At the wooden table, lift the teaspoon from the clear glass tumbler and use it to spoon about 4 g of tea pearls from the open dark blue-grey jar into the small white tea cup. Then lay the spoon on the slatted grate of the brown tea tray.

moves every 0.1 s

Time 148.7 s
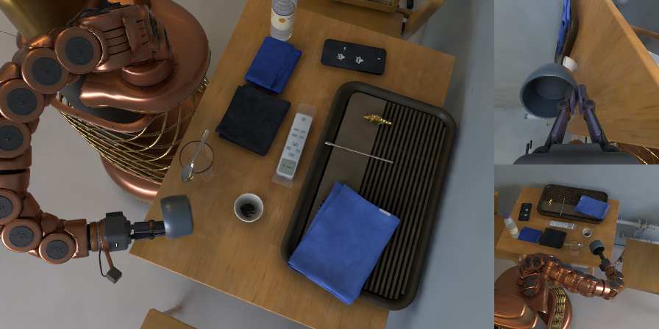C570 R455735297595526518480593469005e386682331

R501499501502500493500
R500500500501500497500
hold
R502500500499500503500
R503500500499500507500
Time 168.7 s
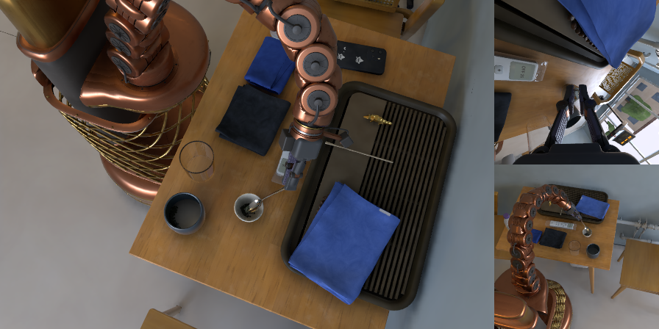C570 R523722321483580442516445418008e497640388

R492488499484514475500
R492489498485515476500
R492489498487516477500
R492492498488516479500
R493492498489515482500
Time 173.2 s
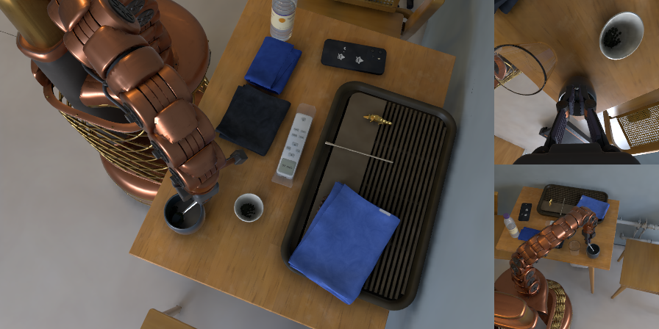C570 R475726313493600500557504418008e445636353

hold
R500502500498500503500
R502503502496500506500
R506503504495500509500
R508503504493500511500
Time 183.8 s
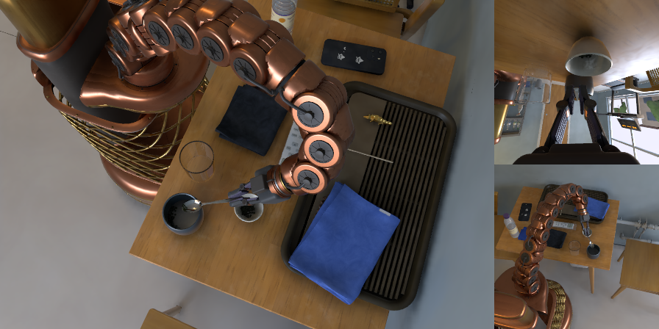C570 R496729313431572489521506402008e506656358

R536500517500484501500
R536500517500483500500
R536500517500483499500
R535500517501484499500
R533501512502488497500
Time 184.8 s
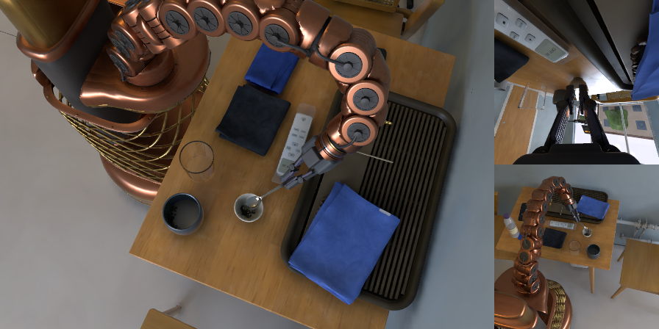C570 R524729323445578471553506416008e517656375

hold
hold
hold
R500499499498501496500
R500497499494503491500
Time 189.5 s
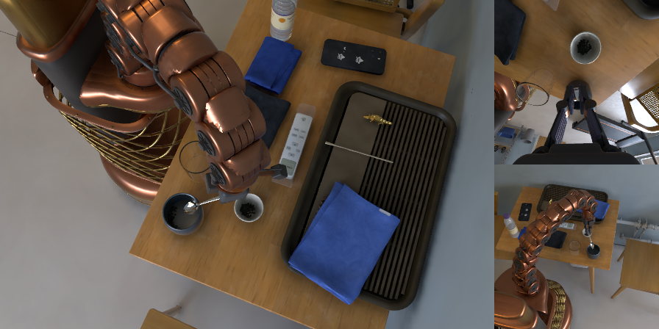C570 R487715310487599501521504402008e464632355

R476512493502503485500
R484515496502501486500
R491515499502500489500
R496513499500500497500
R498512500499500505500
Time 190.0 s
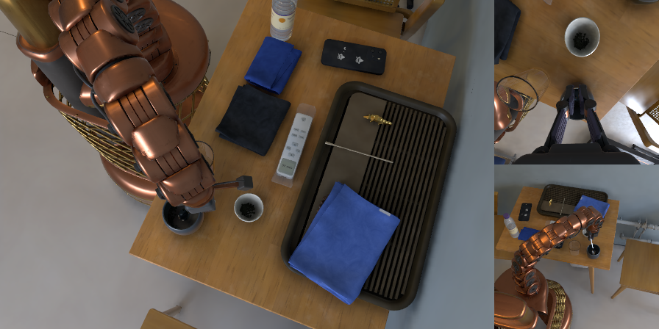C570 R479722308508600505519503402008e445635350

R499509501499500508500
R498506500499500507500
R496503500
R494502500
R494501500
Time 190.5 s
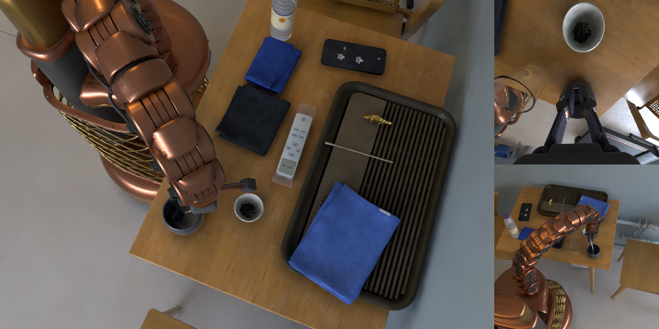C570 R477726308498600503519504402008e450635350

R495501499
R496500499
hold
R501501500500500503500
R504503500499500506500
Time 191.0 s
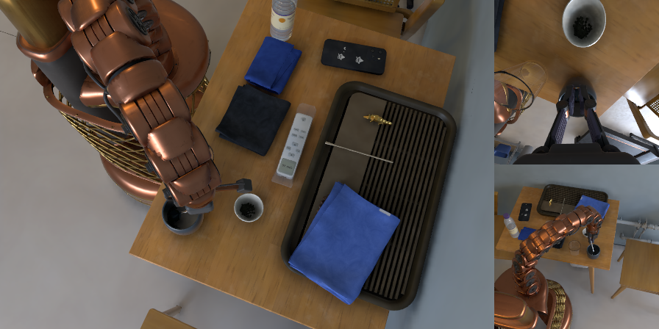C570 R476726308497600503519504402008e450635350

R507504501498500510500
R508504502498500513500
R508503502498500515500
R508502501498500516500
R509501500498500517500
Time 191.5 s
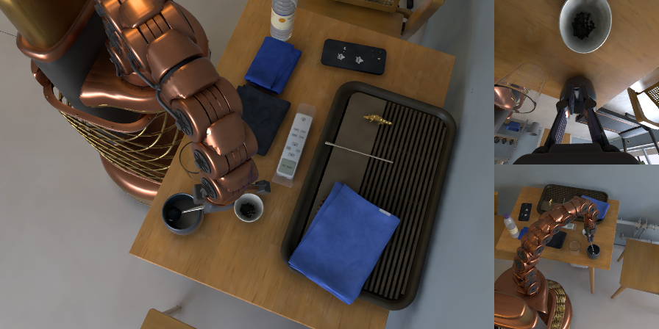C570 R479728308473596500518505402008e469638352

R510503501498500517500
R511505502497500516500
R510505502497500516500
R510502501498500517500
R512500501498499516500
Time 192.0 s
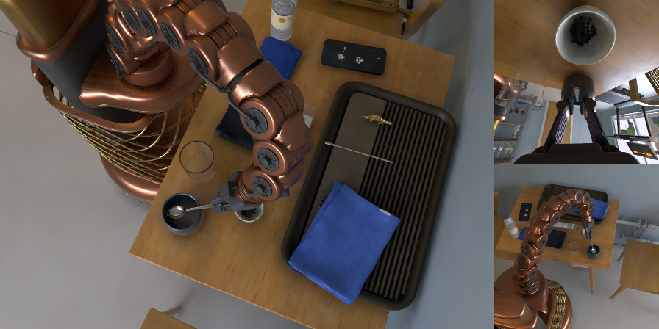C570 R485729309445584496516506401008e491647354

R513498504498498515500
R516498505498496512500
R525500510499492508500
R533500515499487503500
R538500518500485500500
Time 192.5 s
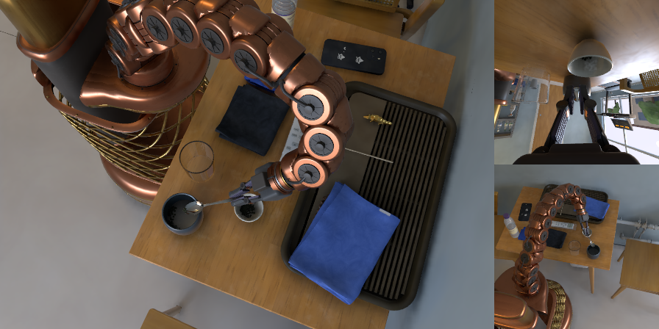C570 R497729314432572485527506404008e507655362

R539500518500485499500
R539500517500485500500
R538500516500485500500
R534501512502489497500
R529501507504494493500
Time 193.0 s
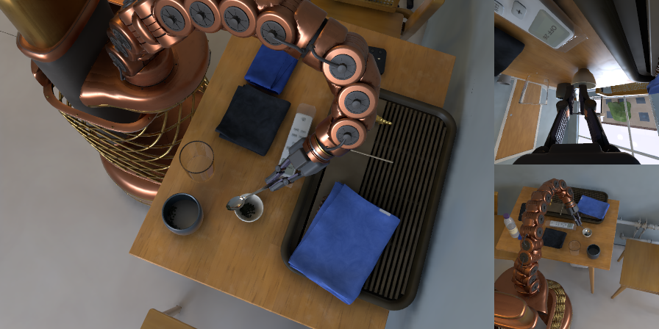C570 R517729323439573469551506414008e516656376

R521501503504498493500
R513501500503500495500
R507502500502500497500
R504501500
hold
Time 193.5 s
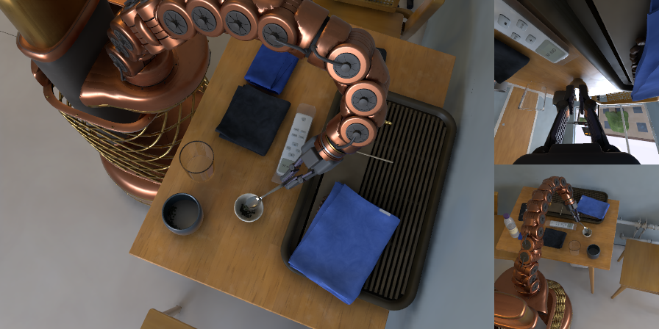C570 R524729323446579471553506416008e517656375

hold
hold
hold
hold
R500499499497501496500
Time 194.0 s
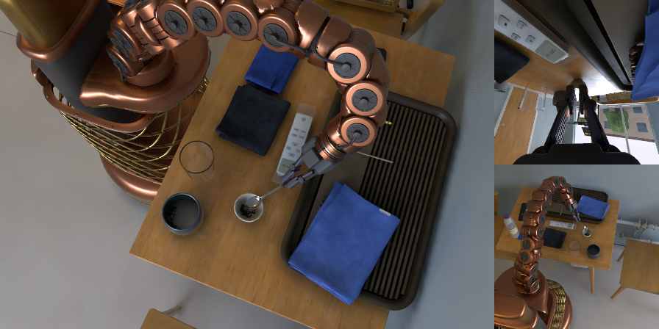C570 R524729323446579471553506416008e517656375

R500497498494502491500
R499494498490504485500
R501492496486506480500
R500491497484507476500
R500489496482508474500
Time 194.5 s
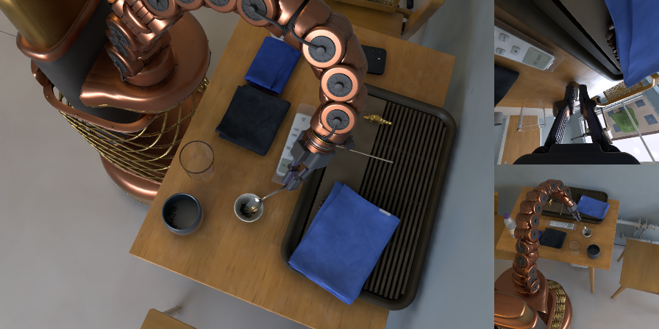C570 R524727322464585461545479413008e506646383

R497488497482510474500e473486538
R495487498483512474500e478492540
R494486499483513475500e482497540
R493488499484514475500e486503539
R493489499485516476500e492510538
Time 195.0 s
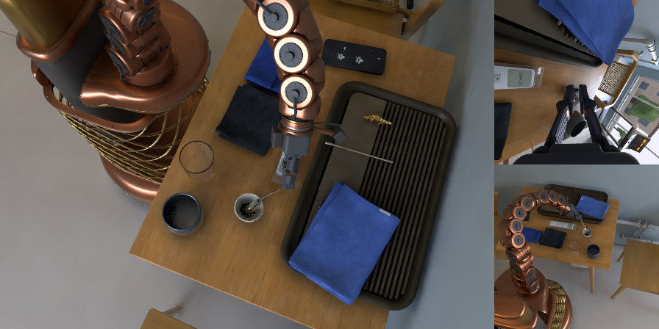C570 R522721321495577437502437423008e495643403

R492488498485517476500
R493491498487516479500
R493492498489515482500
R495494498492511487500
R498496499495507492500
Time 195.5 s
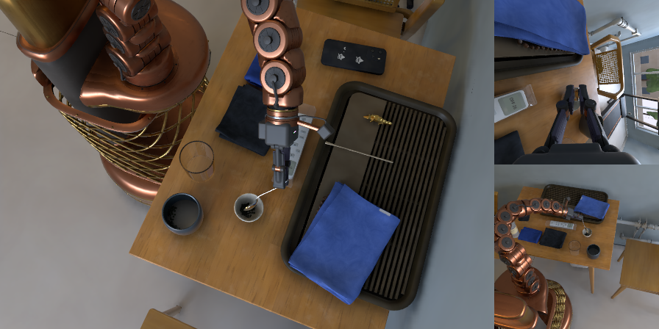C570 R518716319501563422459429443008e494651418

R499499500497503496500
R500500500499501499500
hold
hold
R500499503499496503500
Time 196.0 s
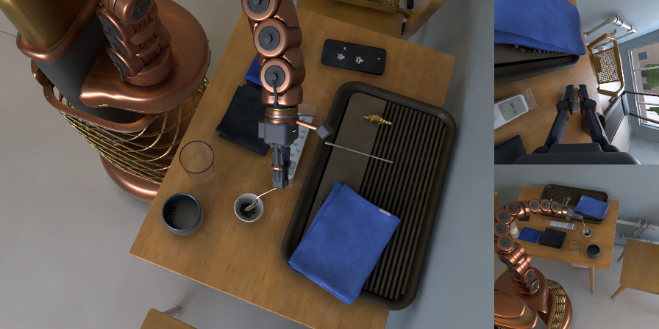C570 R518716319501561421455430445008e495652419

R500498507498492506500
R499495511497487511500
R500494515496483515500
R505495517495479517500
R511498516495477519500
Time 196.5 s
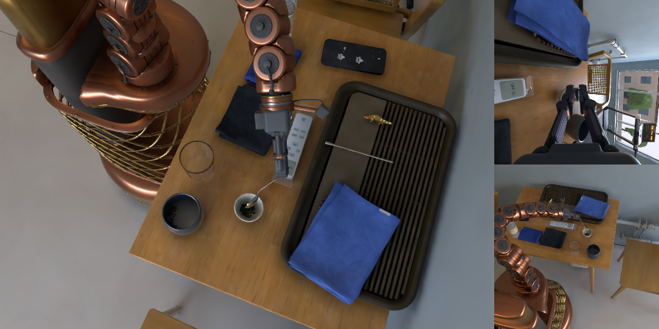C570 R519714326511556418486419443008e490651426

R517503513495477520500
R525506512495477519500
R527508511495476519500
R527509511495476519500
R527509511495476519500
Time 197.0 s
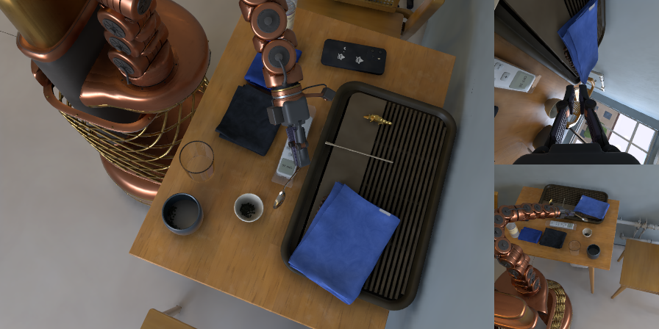C570 R529716332524555420535418455008e490652428

R527510511495475519500
R526510511495475518500
R527510511495476518500
R527508510495476519500
R527507506495476519500
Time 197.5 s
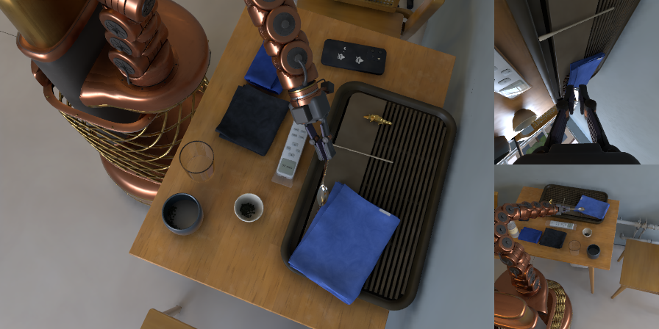C570 R545722338539559429578438492008e493650424

R526505500495475519500
R526505494495475519500
R526503491495476518500
R527501491495476518500e500487449
R526501491494476518500e501493451
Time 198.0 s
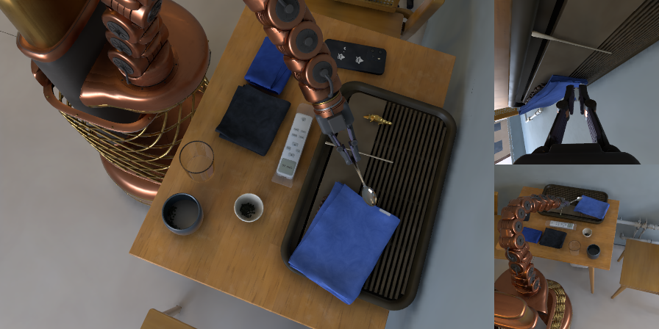C570 R560724336545568443589470535008e495643401

R527502491494476518500e504499455
R525503491494476518500e507504461
R524502491495478517500e510507469
R520508492496482514500e514511478
R514513493496487510500e513513485
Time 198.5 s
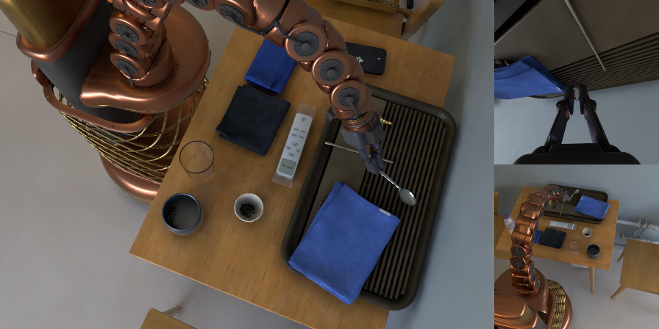C570 R573727332543578455571501570008e499645380

R509518495
R504523497499498501500
R500518498500500500500
R499510499
R499505500
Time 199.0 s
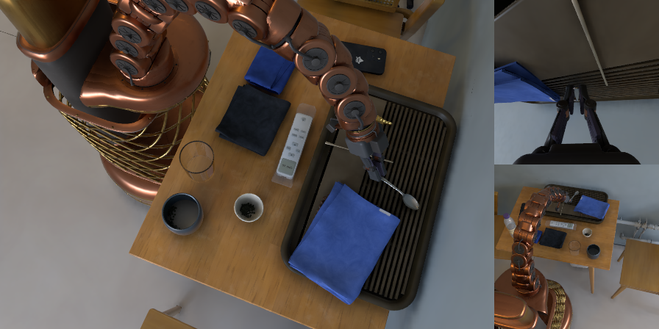C570 R576735330543579456567506574008e504651378

R500503499
hold
hold
hold
R500500500500500500516
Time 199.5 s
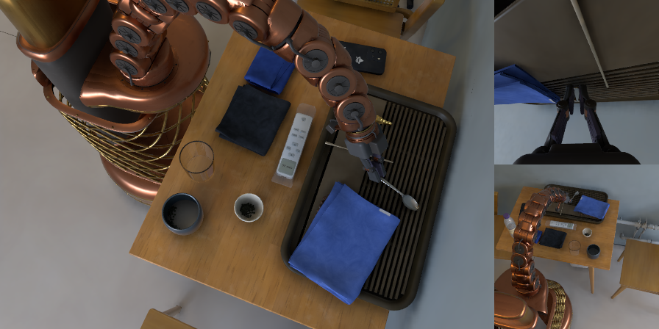C570 R576736330543579456567506574008e504651378

hold
hold
hold
hold
hold
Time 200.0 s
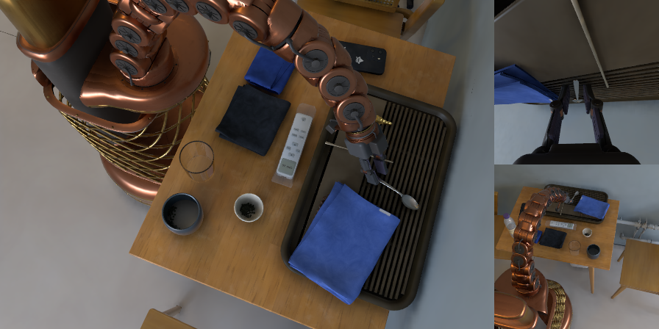C570 R576736330543579456567506574024e504651378

R499497501
R498491502
R496484504500500500504
R493479506
R490474510500500500509
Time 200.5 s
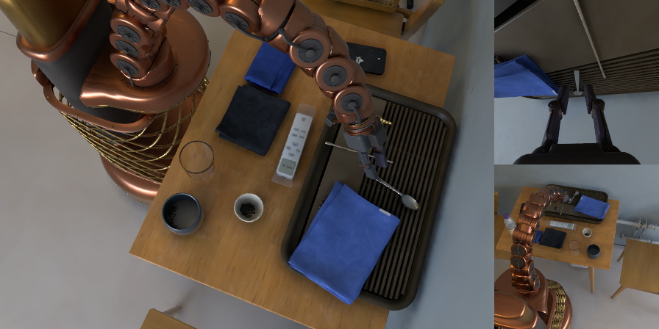C570 R573728332543578455567505574029e500647379

R486471513
R485470514500500501505
R486473513
R490480510
R493486507
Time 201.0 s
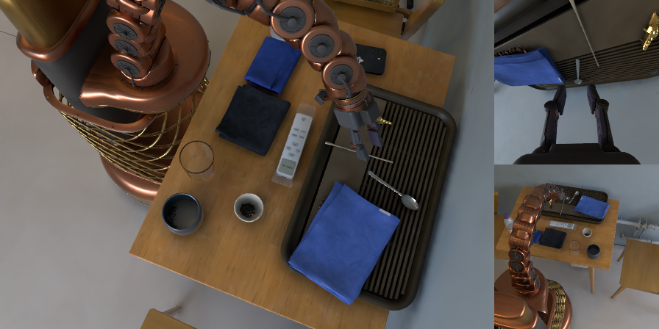C570 R566715339543578455567506574037e490637385

R496492504
hold
R500500500
hold
hold
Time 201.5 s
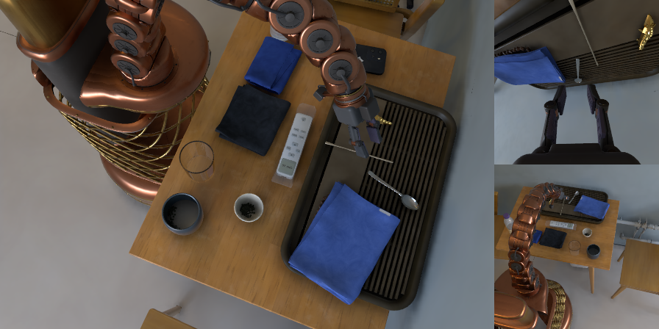C570 R566714340543579455567506574037e489636385

hold
hold
hold
hold
hold
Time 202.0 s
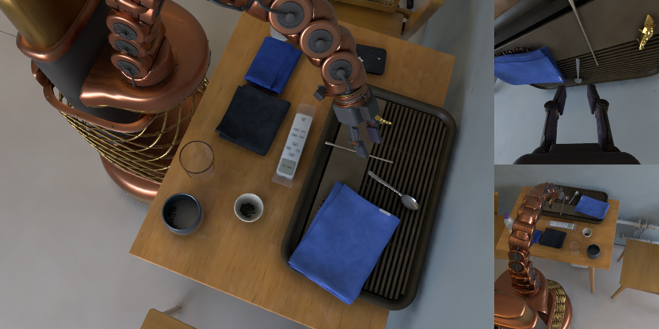C570 R566714340542579455567506574037e489636385

done
